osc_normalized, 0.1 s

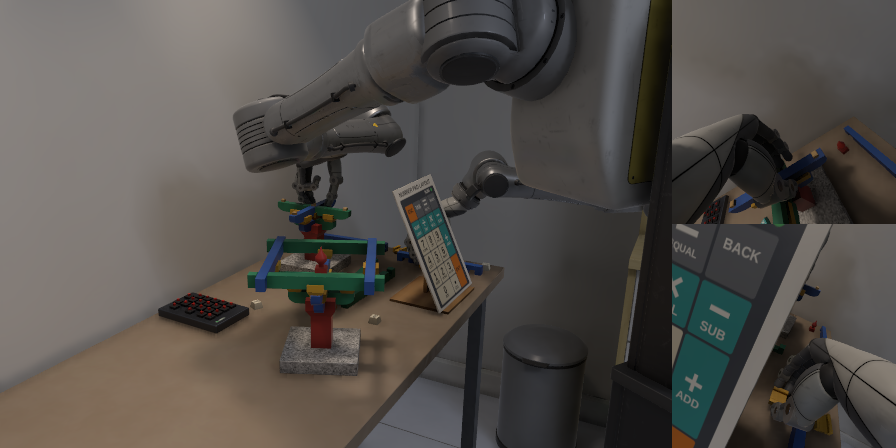R 571 -67 807, -14 20 -97, 83 56 0, 19, tips 15 31 134, 26 66 136, 7 67 135, -11 47 60. L 721 116 926, 3 2 -100, -79 -61 -3, 26, tips 15 -30 134, 26 -72 135, 7 -71 135, -11 -44 71. Base. Camera -507 711 1288, 85 -44 -29, -46 -89 0

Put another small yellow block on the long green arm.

[0.002, 0.009, 0.119, 0.000, 0.000, 0.000, 0.91, 0.000, 0.000, 0.000, 0.000, 0.000, 0.000, 0.000, 0.000, 0.000, 0.000, 0.000, 0.000, -0.008, 0.004, 0.055, 0.000, 0.000, 0.000, 0.50, 0.000, 0.000, 0.000, 0.000, 0.000, 0.000, 0.000, 0.000, 0.000, 0.000, 0.000, 0.000, 0.000, 0.000, 0.000]
